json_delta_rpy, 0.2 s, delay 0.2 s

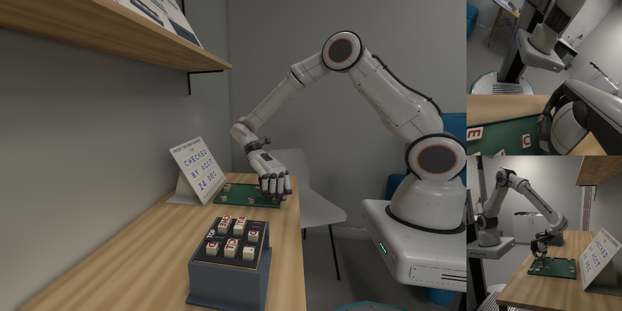R 468 -116 14, -5 4 -100, -76 65 6, 3, tips 25 48 155, 26 84 157, 9 62 97, -14 58 86, -30 57 78. Base. Camera 418 679 379, 24 -94 -24, -97 -24 -3

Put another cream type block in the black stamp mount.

{"arm": {"position": {"x": 1.2, "y": 3.7, "z": 16.2}, "grip": 0.00, "thumb": {"thumb_x": 0.0, "thumb_y": 1.0, "thumb_z": 0.0}, "middle": {"middle_x": 0.0, "middle_y": 1.0, "middle_z": -1.4}, "ring": {"ring_x": 0.8, "ring_y": 0.1, "ring_z": -0.9}, "little": {"little_x": -0.6, "little_y": 0.8, "little_z": -1.9}}}
